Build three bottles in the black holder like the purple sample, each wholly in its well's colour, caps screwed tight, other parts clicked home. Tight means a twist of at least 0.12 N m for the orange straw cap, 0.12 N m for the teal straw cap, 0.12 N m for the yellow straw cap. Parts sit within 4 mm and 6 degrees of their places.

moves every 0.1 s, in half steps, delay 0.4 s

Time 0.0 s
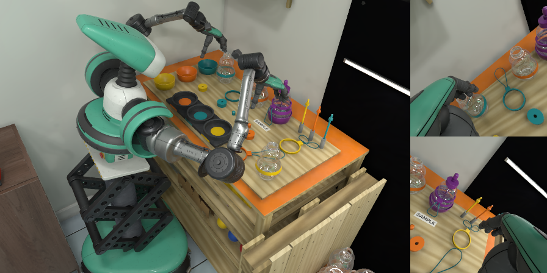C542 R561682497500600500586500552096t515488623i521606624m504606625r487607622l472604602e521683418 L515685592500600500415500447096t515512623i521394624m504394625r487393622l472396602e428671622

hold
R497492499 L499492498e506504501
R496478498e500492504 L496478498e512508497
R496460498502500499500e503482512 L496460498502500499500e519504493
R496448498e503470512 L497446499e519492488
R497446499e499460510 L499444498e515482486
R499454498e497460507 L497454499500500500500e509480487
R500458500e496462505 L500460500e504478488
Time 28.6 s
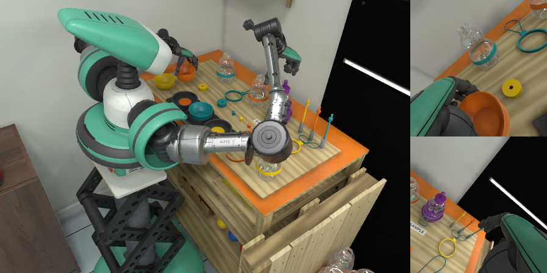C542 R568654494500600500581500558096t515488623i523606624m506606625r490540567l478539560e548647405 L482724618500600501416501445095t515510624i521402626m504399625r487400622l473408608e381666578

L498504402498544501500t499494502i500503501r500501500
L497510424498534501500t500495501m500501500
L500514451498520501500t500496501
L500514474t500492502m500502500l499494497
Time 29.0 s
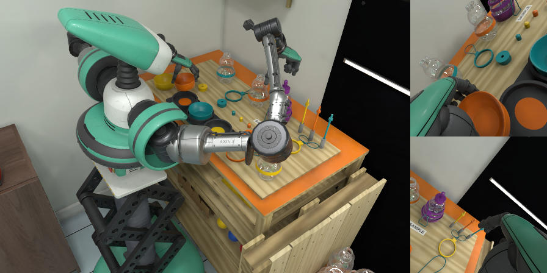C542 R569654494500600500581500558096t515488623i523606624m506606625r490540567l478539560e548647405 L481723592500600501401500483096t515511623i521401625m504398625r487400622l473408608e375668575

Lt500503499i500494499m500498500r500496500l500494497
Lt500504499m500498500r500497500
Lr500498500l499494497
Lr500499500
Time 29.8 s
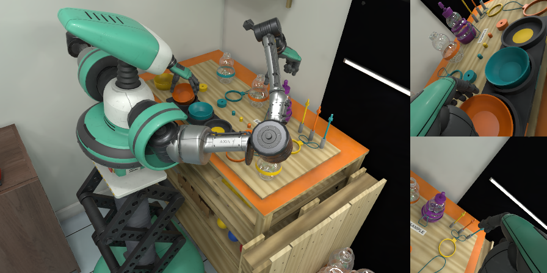C542 R569654494501600500581500558096t515488623i523606624m506606625r490540567l478539560e548647405 L481726575500600500400500508096t515509624i521398625m504397625r487397622l474404607e374668574

Lt500514493i500485491m500485492r500488494l500487491
Lt497512493i500488492m500488493r500489493l499485489
Lt498507495i500493495r500493495
Lt501503497
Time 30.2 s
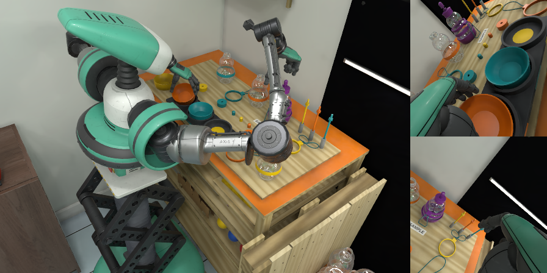C542 R569654494500600500581500558096t515488623i523606624m506606625r490540567l478539560e548647405 L481726575500600500400500508096t515510623i521396625m504396625r487395621l473400605e374668574

Lt502501499
hold
hold
L488500519500490500500t500502499i500498499m500498498r500497498l499498498
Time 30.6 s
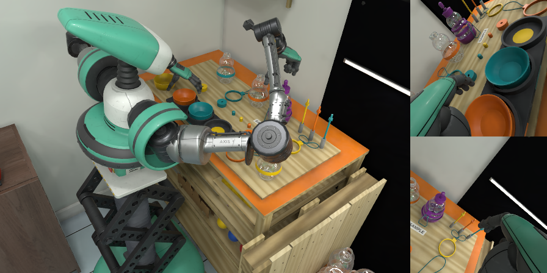C542 R569654494500600500581500558096t515488623i523606624m506606625r490540567l478539560e548647405 L481726575500600500400500508096t513525616i521381616m504380617r487381614l472385594e374668574

L473498540500480500500
L457498567500466500500r500498499
L446498583500458500500
L441500594500454500500l500499499
L440500592500454500500e468512468
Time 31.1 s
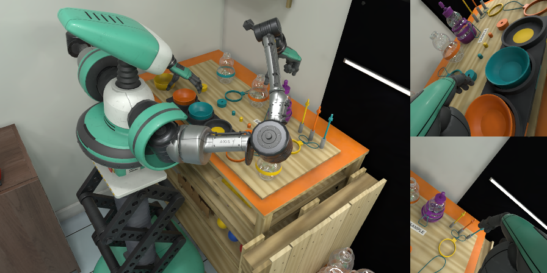C542 R569654494500600500581500558096t515488623i523606624m506606625r490540567l478539560e548647405 L481726577500600500400500506096t515527614i521380615m504379616r487379612l472383592e374668574

L440500592500454500500e474510474
L442500591502454499500e482510478
L448506582501458502500e486506485
L457508570501466502500
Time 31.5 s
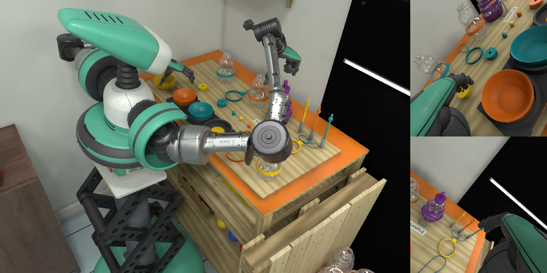C542 R568654494500600500581500558096t515488623i523606624m506606625r490540567l478539560e548647405 L472726590500600500401500483096t515528614i521378614m504378615r487377611l471382592e366670567

L470514547501480502500
L484518527
L492514510
hold
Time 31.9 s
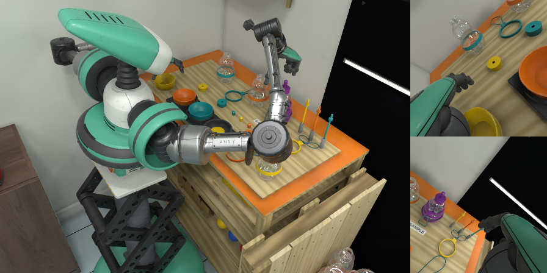C542 R569654494500600500581500558096t515488623i523606624m506606625r490540567l478539560e548647404 L460726608501600500412500452096t515528614i521378614m504378615r487377611l471382591e362672563

L500500500
hold
hold
hold
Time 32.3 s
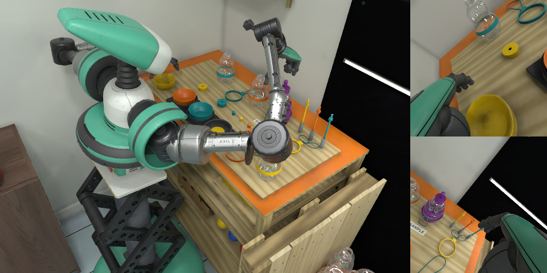C542 R569654494501600500581500558096t515488623i523606624m506606625r490540567l478539560e548647404 L455729617500600500419500442096t515528614i521378614m504378615r487377611l471382591e362672563

L501516497t500497502i500504503m500503502r500504503l500503503
L501530497t500492505i500509506m500508506r500509506l501508507
L501536497t500488507i500513508m500512508r500513508l501512509
L502532499499498498500t500491505i500513507m500512507r500513507l500511508
L502526499i500512505m500512504r500512504l500509506
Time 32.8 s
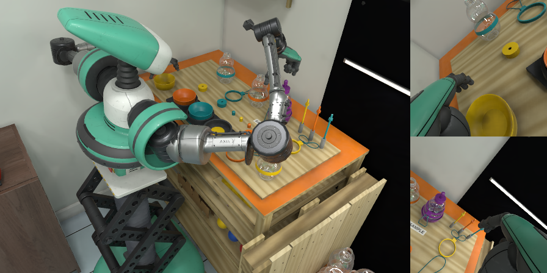C542 R569654494500600500581500558096t515488623i523606624m506606625r490540567l478539560e548647404 L455730617500600500418500442096t515528614i521379614m504378615r487377612l471382591e362671563

L500520500t500496502i500505502m500505502r500504502l500503502
Lt500495502m500503501r500504501l500502501
Lt500500499i500504501m500502501r500504500l500503502
L500500500t500494501i499509502m500505501r500508500l500504502
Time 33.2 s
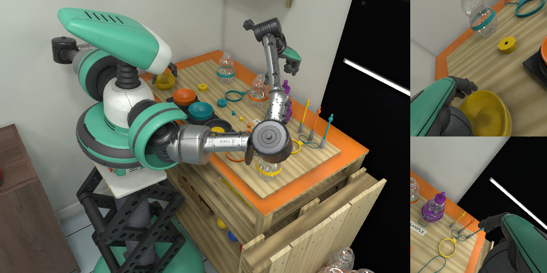C542 R569654494501600500581500558096t515488623i523606624m506606625r490540567l478539560e548647404 L455737617500600499419500441096t515517621i521393623m504391624r487392621l472395602e362671564

Lt500485503i499512503m500506501r500501500
Lt500479504i499512502m500506500r501502500l500502501
Lt500480504i500510502
Li500511502m500506500r501504501
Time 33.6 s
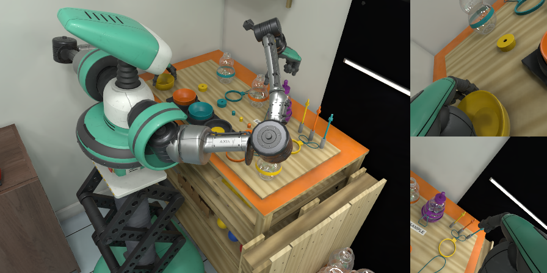C542 R569654494501600500581500558096t515488623i523606624m506606625r490540567l478539560e548647404 L455738617500600499419500441096t515515621i521396625m504396625r487397622l472400605e363671564

Lt499484503i500511502r500504501
Lr500504501
hold
hold
L500482500t499489502i500507501m500503500r500502500
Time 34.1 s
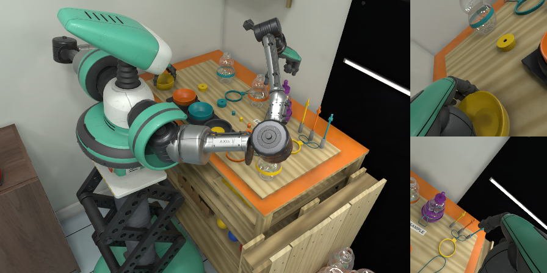C542 R569654494500600500581500558096t515488623i523606624m506606625r490540567l478539560e548647404 L455738617500600499419500441095t515510622i521401626m504399625r488399622l472403606e363671564

L502460499t499495501i500505501m500502500r500501500
L506432494t499499500i500503500m500501500e492506491
L514418484t499501499i500501500m501500500e497510495
L535414466t499502499
L557424448t499502499i500499500
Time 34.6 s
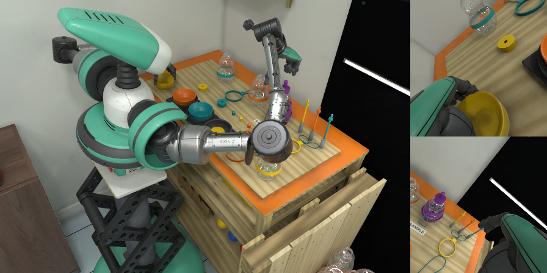C542 R569654494500600500581500558096t515488623i523606624m506606625r490540567l478539560e548647404 L455736617500600499419500441093t515509623i521402626m504400625r488400622l472403606e363671564

L575452432t500496501i500502501m500501501
L584478423t500488503i500506502m499503501r500502500
L588494419t500483504i500509502m499505501
L589498416t500485503i500510502r500504501
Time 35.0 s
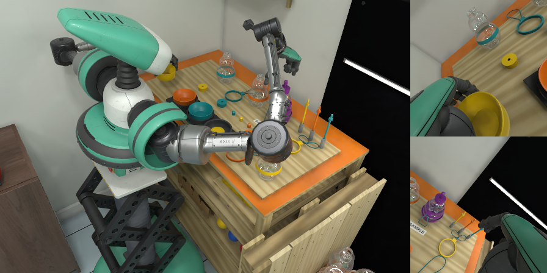C542 R568654494501600500581500558096t515488623i523606624m506606625r490540567l478539560e548647405 L460720612501600500419500441096t514512622i521402625m504399625r488400622l472403606e362672563

L586498415t500483504i500514500m500510499l500503501
L584500412t500487504i500511500m500508500r500503501l500506502
L579500408t500490503i500506500m500506500r500501500
L574498404t500492502i500502500m500504500l500502501e596474539
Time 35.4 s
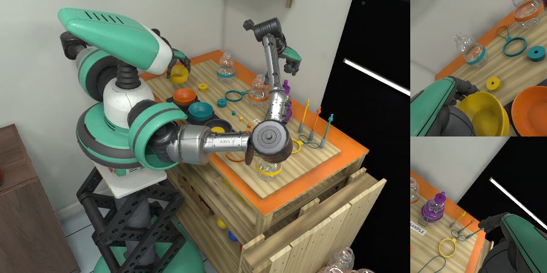C542 R569654494501600500581500558096t515488623i523606624m506606625r490540567l478539560e548647405 L476716597500600500419500441095t515511623i521401626m504400626r487400621l472403606e370668571

L568498401e600468532
L565498400t500491502
L559500394t500487503i499505500m501505500r500501500
L555500392t499485504i499506501m501506500
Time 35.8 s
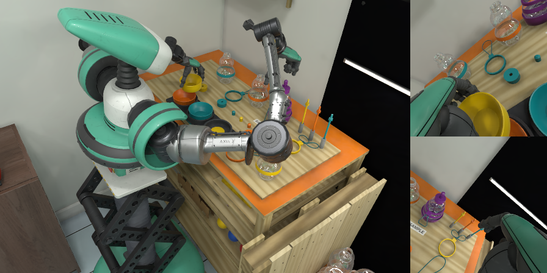C542 R569654494501600500581500558096t515488623i523606624m506606625r490540567l478539560e548647405 L493716579500600500419500441094t515512623i522405625m504402626r487401622l472409608e387664581

L551498390t499487504e621480497
Re500500500 L548500389t499490503i499505501e622480487
L547504390t499492502i500504500m500505500e625484473
L546508393t500493502i500503500m500504500e620492465
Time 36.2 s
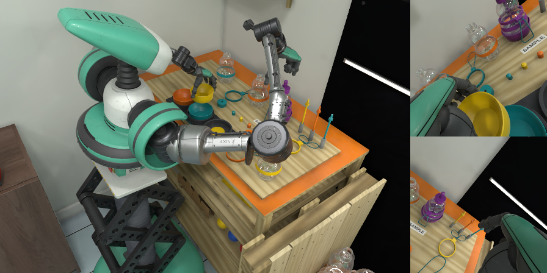C542 R569654494501600500581500558096t515488623i523606624m506606625r490540567l478539560e548647405 L506716558500600500419500441094t515512623i522405625m504402625r487401622l472409608e409658586

L536532407t500494502i500502500e606508462
L529542430m500503500
L517544459t500495501
L508536483499502498500
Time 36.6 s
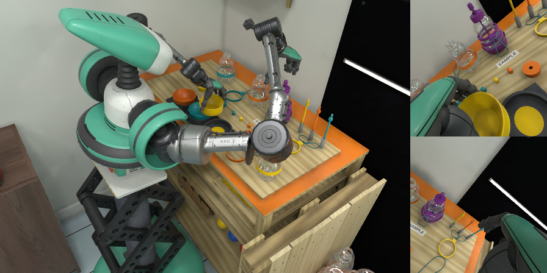C542 R569654494501600500581499558096t515488623i523606624m506606625r490540567l478539560e548647405 L515716539500600500419500441094t515513623i521405625m504402625r487401622l472409608e434654584

L501520497i499502500
L498508501t499493502
Lt499494502
Lr501500500
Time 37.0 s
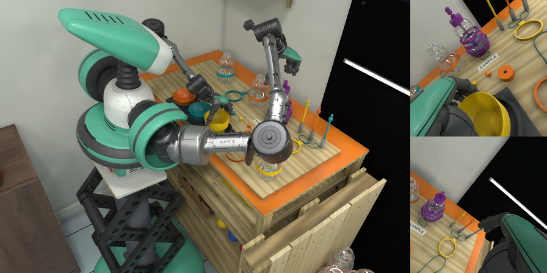C542 R569654493500600500581500558096t515488623i523606624m506606625r490540567l478539560e548647404 L521724523500600500419500441095t515514622i522405625m504402625r487401622l472409608e451657577

Lt499493502
L503504501503500505500
L509512499510500512500t499494502
L512522500513500513500
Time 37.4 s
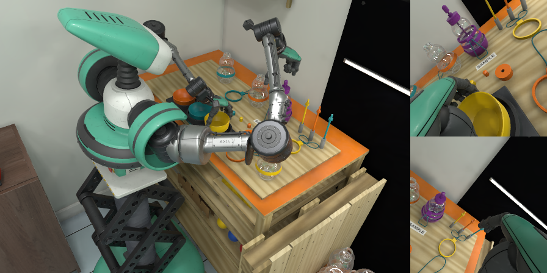C542 R568654494501600500581500558096t515488623i523606624m506606625r490540567l478539560e548647404 L521726523501600500419500442096t515514622i521404625m503401625r487401622l472409608e452659577

L506528498
L503530501t500494502
L498526501e505508497
L498518501
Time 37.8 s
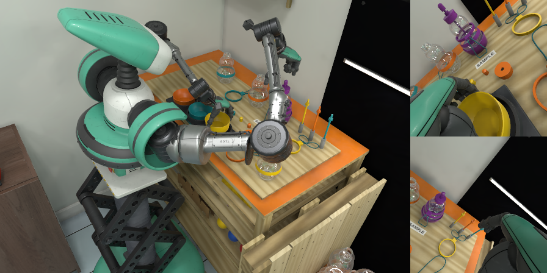C542 R568654494501600500581500558096t515488623i523606624m506606625r490540567l478539560e548647404 L522727524497600502419499442096t515514622i521404625m503401625r488401622l472409608e454659575

Li500502501
Lt500494502
hold
Lr499500500
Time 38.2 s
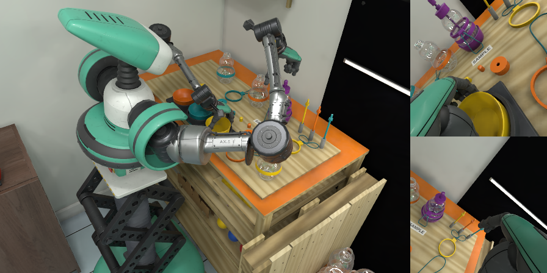C542 R569654494500600500581500558096t515488623i523606624m506606625r490540567l478539560e548647404 L523733524493600506419498442096t515515622i521404625m503401625r488401622l472409608e458661573

Lm501503500
Lt500498501i500501500m500501500r500501500
L499498498t500501500i500499500m500499500r501500500
Lt500501499i500498500m500499500r501498500l500499499
Lt500502499i500498500m500498500r500497500l500498499
Lt500502498i500497500m500497500r500497500l500496499
Lt500505497i500493500m500493500r500493499l500493498
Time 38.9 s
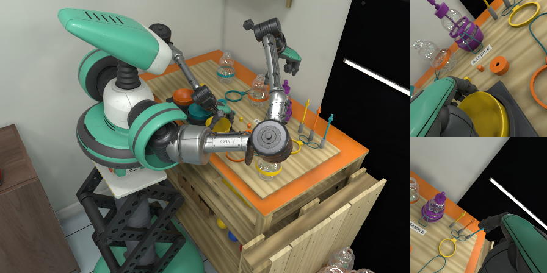C542 R569654494500600500581500558096t515488623i523606624m506606625r490540567l478539560e548647404 L523734524494600506419498442096t514515622i522404625m504401625r487401622l472409608e458661573

Lt500507495i500486495m500488496r500488496l500489494
L500498500t500504497l500487493
L500486500t502500500
L499468503t502497502i499498499l500493495
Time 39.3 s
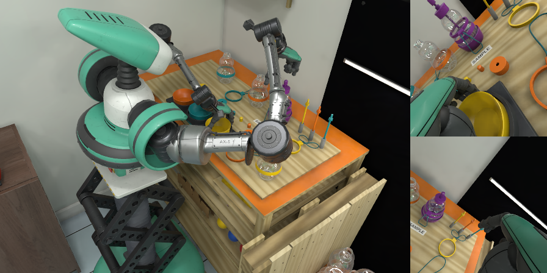C542 R569654494500600500581500558096t515488623i523606624m506606625r490540567l478539560e548647404 L523733524494600506419498442096t515517621i522402625m503399625r488398622l472407608e458661573

L503448505500504500500t501496502m501500500
L507434512499510498500t501498501
L525426532499518498500e462466519
L540428553497524499500t499500500e454468522
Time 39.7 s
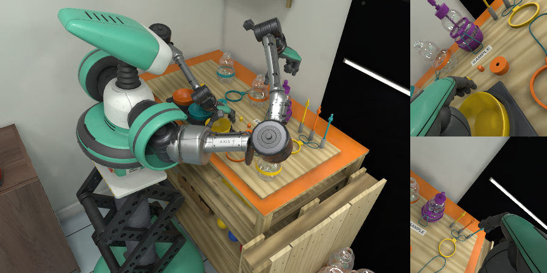C542 R569654494500600500581500558096t515488623i523606624m506606625r490540567l478539560e548647404 L523733524494600506419498442096t515523616i522388621m503387622r488387618l472394601e458661573

L554440570497526499500t498500500e453480523
L560456580496528498500e458490519
L563466585498528497500
L565470584498528497500
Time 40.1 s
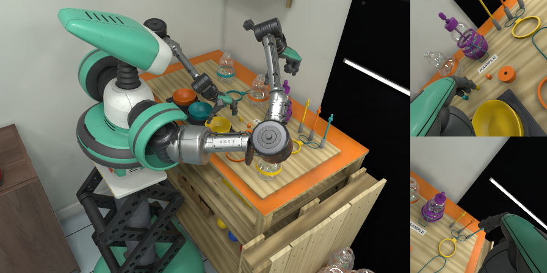C542 R569654494500600500581500558096t515488623i523606624m506606625r490540567l478539560e548647405 L525721526495600506415499447096t517519619i521387620m504387621r488386618l472389597e453655576

L565470584496526498500
L566470586496526498500
L565470584498528497500
L565470584498528497500e524508490
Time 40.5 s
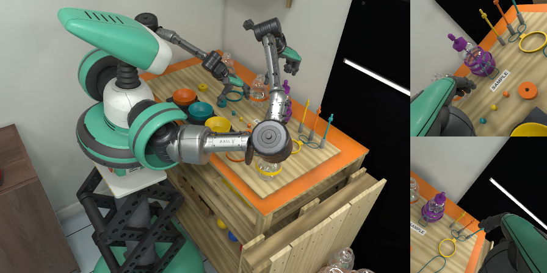C542 R569654494501600500581500558096t515488623i523606624m506606625r490540567l478539560e548647404 L537710542497600504406498465096t515519619i521387620m504387621r488386618l472389597e445652579

L565470584498528497500e539510483
L564474583497528499500e551512473
L560480576497524499500
L553486566499520498500
